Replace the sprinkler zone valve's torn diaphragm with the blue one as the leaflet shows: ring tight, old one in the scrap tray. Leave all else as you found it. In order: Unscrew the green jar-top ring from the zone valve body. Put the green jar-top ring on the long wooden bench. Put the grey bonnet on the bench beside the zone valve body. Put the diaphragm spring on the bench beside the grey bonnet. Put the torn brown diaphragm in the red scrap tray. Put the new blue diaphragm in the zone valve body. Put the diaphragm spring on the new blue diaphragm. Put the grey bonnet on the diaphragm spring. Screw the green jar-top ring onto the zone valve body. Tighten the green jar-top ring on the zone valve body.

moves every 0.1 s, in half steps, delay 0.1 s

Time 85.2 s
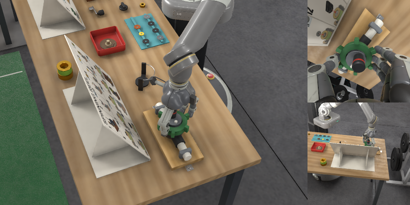C550 R529796483500600501570499571087t500436675i530552678m500547678r470552678e577698563

R500506498498540500500e555550488
R500504498498520502500
hold
hold
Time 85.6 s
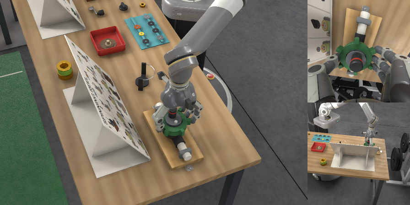C550 R529796483500600500585500552087t500436675i530552678m500547678r470552678e584705561

Rt500518500i500490499m500491499r500490499
Rt500503500i500498500m500498500r500498500
Rt500499500i500501500m500501500r500501500
Rt500497500i500502500m500502500r500502500
R500506500500500500500t500496500i500503500m500503500r500503500
Rt500495500i500508500m500508500r500508500
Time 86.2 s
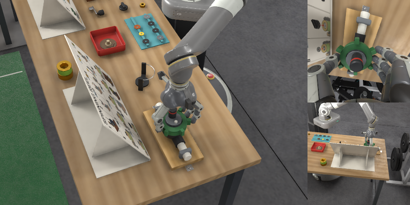C550 R529796483500600500585500552092t500434675i530554678m500549678r470554678e584705561

R500504500t500487500i500517500m500522500r500517500
Rt500488501i500519500m500521500r500519500
Rm500518500
Rt500497501
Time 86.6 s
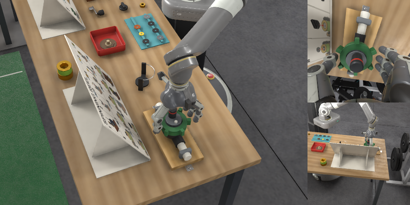C550 R529796483500600500585500552124t500422676i530572678m500569678r470572678e584705561

hold
Rt500501500
Rt500501500
hold
R498502500500490500500e505500503
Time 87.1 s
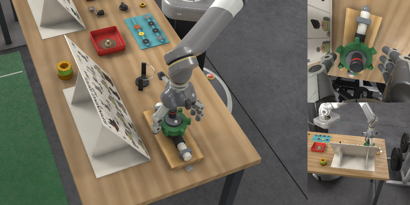C550 R529796483500600500585500552130t500422676i530575678m500575678r470575678e584705561

R498502502500466500500e507500503
R496502503500440500500
R494500503500416500500
R492500503500404500500
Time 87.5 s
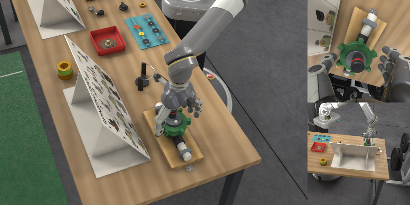C550 R528796483500600500563500578130t500422676i530575678m500575678r470575678e582703561

R496500503498404500500e458452517
R496500501498406500500
R494500501500404500500
R494502499500402500500
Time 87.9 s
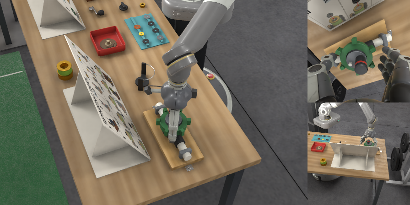C550 R527796484500600500492500600130t500422676i530575678m500575678r470575678e574695564

R495502497500400500500
R495502497500400500500
R495502497500398498500
R497502494500398498500
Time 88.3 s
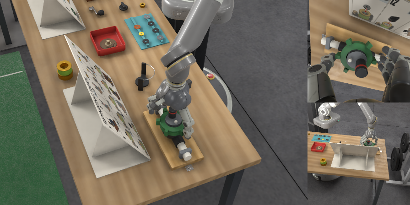C550 R526796483500600500424500565130t500422676i530575678m500575678r470575678e565691565

R497502496500400500500
R499500496498400500500
R501500496498400498500
R501502496500400500500
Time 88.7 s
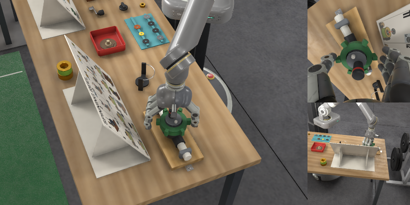C550 R526796482500600500400500492130t500422676i530575678m500575678r470575678e557688566

R501502494500398500500
R503502495500398500500
R504502499500400500500
R504502499500400500500
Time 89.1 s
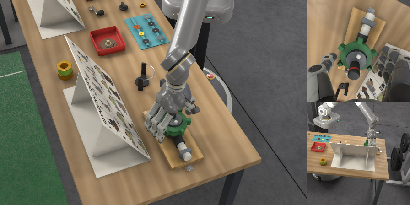C550 R526796481500600500436500423130t500422676i530575678m500575678r470575678e550687567

R504502499500400500500
R504502499500400500500
R504504501500398500500
R502504502500398500500
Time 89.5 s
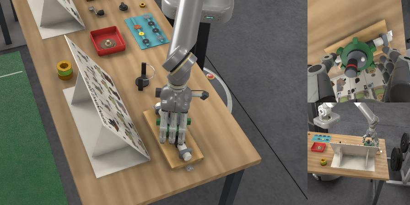C550 R527796481500600500510500400130t500422676i530575678m500575678r470575678e543686568

R503502504500400500500
R503502504502400500500
R503502504502400500500
R500502502500400498500
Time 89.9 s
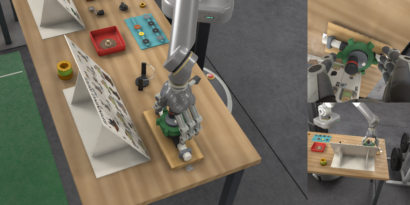C550 R528796481500600500578500437130t500422676i530575678m500575678r470575678e537686569

R501502504500398498500
R499502504500398500500
R500504502500400500500
R498504502500400500500
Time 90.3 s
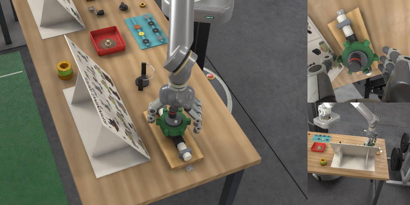C550 R528796482500600500599500511130t500422676i530575678m500575678r470575678e531686571

R496502503498400500500
R498502502498402500500
R498502500500418500500
R498502500500440500500
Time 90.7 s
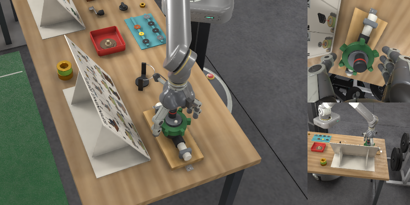C550 R528796482500600500565500576130t500422676i530575678m500575678r470575678e525687572

R500502500500468500500
hold
hold
hold
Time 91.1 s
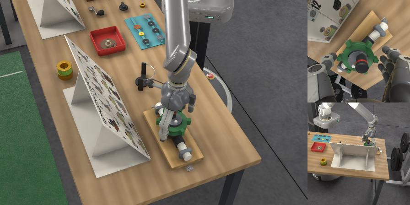C550 R527796482500600500547500588130t500422676i530575678m500575678r470575678e524687572

Rt500505500i500495500m500495500r500495500
Rt500512500i500488500m500488500r500488500
Ri500488500
Rt500509500i500488500m500488500r500488500
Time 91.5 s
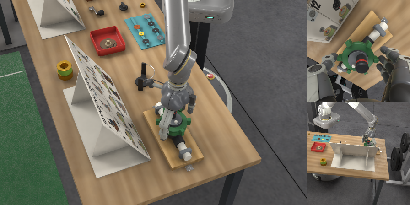C550 R527796482500600500548500588115t500429676i530566678m500567678r470566678e524687572

Rt500495500i500488500m500501500r500488500
Ri500488500m500501500r500488500
Ri500488500r500488500
Ri500488500r500488500
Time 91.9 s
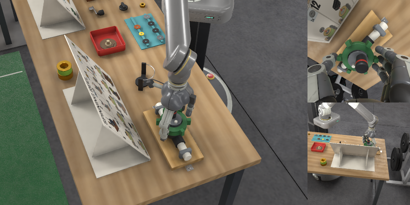C550 R527796482500600500548500588120t500424676i530552678m500567678r470552678e524687572

Ri500489500r500488500
Rt500518501i500497500m500493501r500497500
Rt500530500i500494499m500487500r500494499
Rt500535498i500491498m500483500r500491498
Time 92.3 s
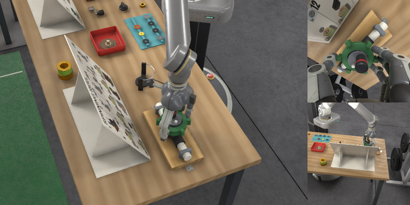C550 R527796482500600500548500588113t500429676i530545678m500566678r470546678e524687572

R500502502500506500500t500531499i500489498r500488498
R503500504500528500500t500528499i500488498m500481500r500487498
R503500504500556500500
R502500502500580500500e531484503
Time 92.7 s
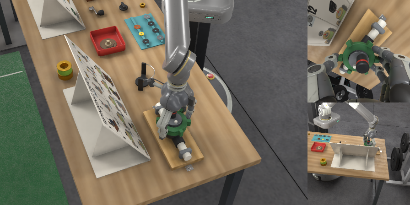C550 R527796482501600500566499575112t500431676i530545678m500566678r470546678e526687571

R502500502500596500500m500482501
R504500499500604502500
R504500499500604502500
R502500498498604500500
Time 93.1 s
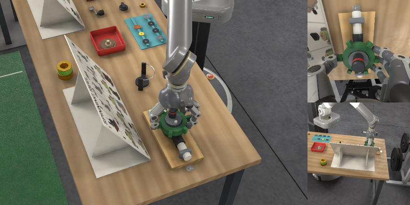C550 R527796482501600501600499509112t500431675i530545678m500566678r470546678e532686570

R502500498498604502500
R502502498500602502500
R501502496500602500500
R499500496500602502500
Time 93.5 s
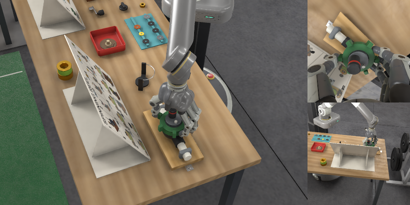C550 R527797482501600500576499435112t500431675i530545678m500566678r470546678e538685569

R499502496502602502500
R497502496502604502500
R497502496500604502500
R497502496500602502500
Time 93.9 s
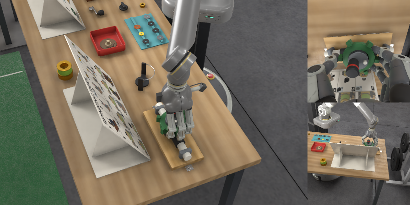C550 R527797482501600499506499400112t500431675i530545678m500566678r470546678e544685569

R495502497502602500500
R495502497502602500500
R494502499502602500500
R494502499502602500500
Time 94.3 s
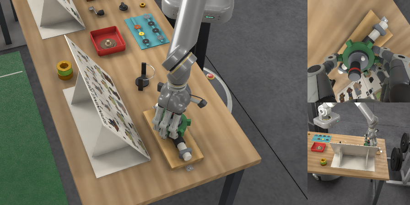C550 R527797482500600499434499425112t500431675i530545678m500566678r470545678e551686567

R494502499504602499500
R494502501502602500500
R494502501502604498500
R494502503502604498500
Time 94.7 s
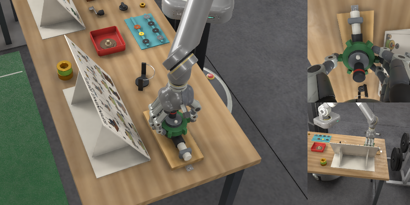C550 R527797482499600499400499495112t500431675i530545677m500566678r470545678e558688566

R494502503502602498500
R497502505500602498500e536512496
R497502505500602498500
R497502505500604498500
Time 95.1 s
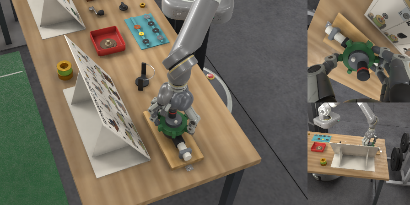C550 R527797482499600500426499567112t500431675i530545677m500566678r470545678e567692564

R497502505500604498500
R499502504500602498500
R499502504498598498500
R501502504498584498500
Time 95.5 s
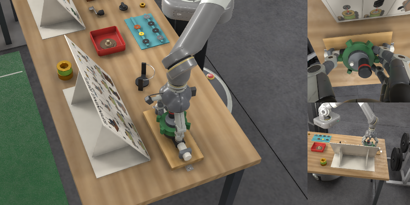C550 R527797482500600500496500600112t500431675i530545677m500566678r470545678e574697562

R501502504500562500500
R501502504498534500500
hold
hold
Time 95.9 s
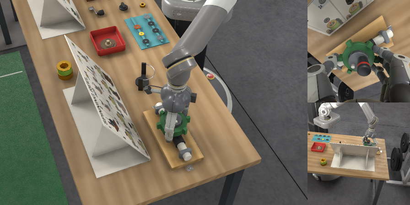C550 R527797482500600500525500597112t500431675i530545677m500566678r470545678e577700561

R501502504498508500500
R501502504498516500500
R501502504498520500500
R501502504498520500500
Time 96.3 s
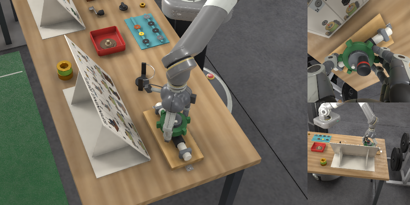C550 R527797482500600501535499594112t500431675i530545677m500566678r470545678e578701561

R501502504498520500500
R501502504498522500500
R502502502498522500500
R502502502500520500500
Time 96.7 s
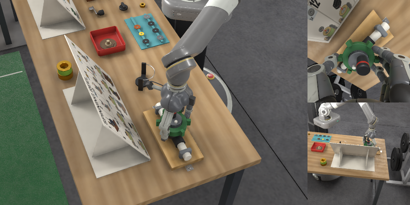C550 R527797482500600500550499587112t500431675i530545677m500566678r470545678e580702561

R502502502498520500500
R502502502498522500500
R502502502500524500500
R502502502498524500500
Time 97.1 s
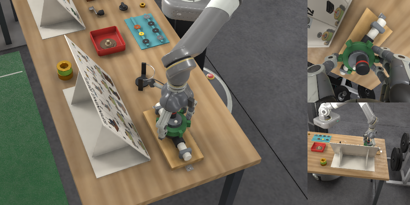C550 R527797482501600501561499579112t500431675i530545677m500566678r470546678e581704560

R502502502498518500500
R500502500500498500500
hold
hold
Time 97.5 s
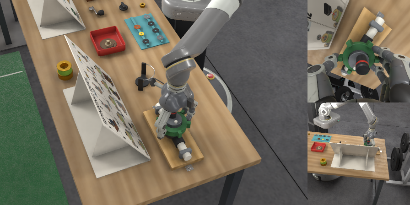C550 R527797482501600501563499578112t500431675i530545677m500566678r470546678e581704560

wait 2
Rt500522501i500491499m500487500r500491499
Rt500507501i500497500m500495501r500497500
Rt500499500i500501500m500501500r500501500
Rt500498500i500502500m500502500r500502500
Rt500497500i500503500m500503500r500503500
Rt500497500i500504500m500504500r500504500
Rt500491500i500521500m500511500r500521500
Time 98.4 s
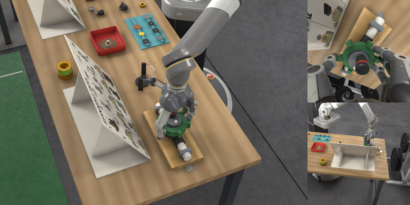C550 R527797482501600500563499577119t500427675i530548678m500570678r470549678e581704560

Rt500487500i500530500m500518500r500523500
Rt500494501i500525500m500513500r500521500
Rm500504500r500514500
Rm500496500
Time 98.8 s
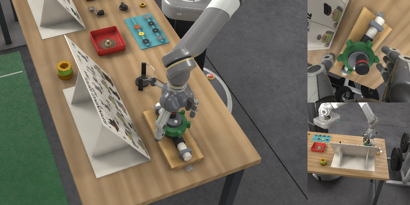C550 R527797482500600500563499577144t500419676i530577678m500586678r470574678e581704560

Rm500494500
R500500502m500494500
R500488502
R500472500
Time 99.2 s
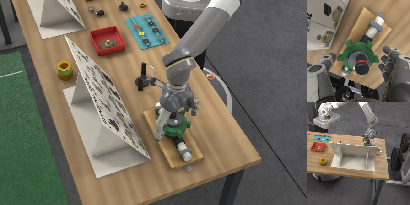C550 R527796482500600500563499577135t500420676i530577678m500578678r470578678e581703561

R500452500t500501500
R500438500
R498432500
R500432500
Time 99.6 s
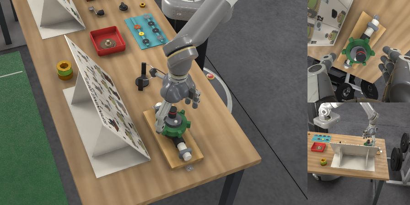C550 R527783482500600500563500577134t500421676i530577678m500578678r470578678e580698564

R500442500
R500456500
R500472500
R498484500
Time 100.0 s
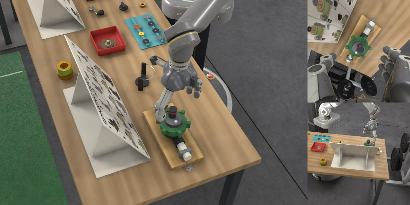C550 R527772482500600500563500577134t500421676i530577678m500578678r470578678e578694566

R500494500
hold
hold
hold
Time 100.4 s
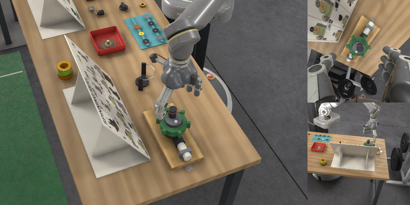C550 R527771482500600500563500577134t500421676i530577678m500578678r470578678e578694566

hold
hold
hold
hold
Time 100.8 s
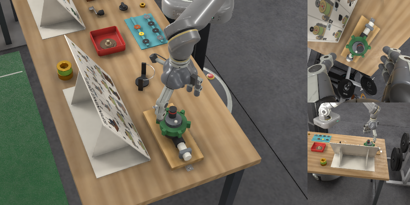C550 R527771482500600500563500577134t500421676i530577678m500578678r470578678e578694566

hold
hold
hold
hold
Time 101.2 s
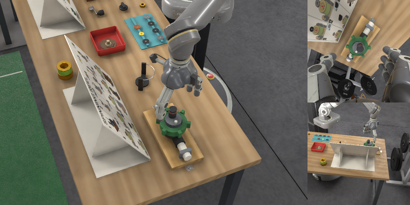C550 R527771482500600500563500577134t500421676i530577678m500578678r470578678e578694566

done
